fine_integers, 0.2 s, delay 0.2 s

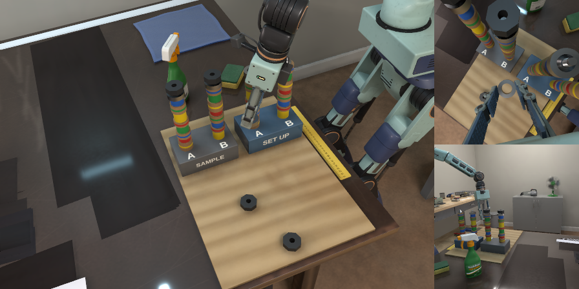R 561 209 206, 21 -13 -97, -59 -81 -2, 41. Camera 767 851 834, -12 -67 -74, -96 26 -8
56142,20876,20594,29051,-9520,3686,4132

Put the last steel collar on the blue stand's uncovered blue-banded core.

50061,17869,27701,29874,-7068,3703,3570
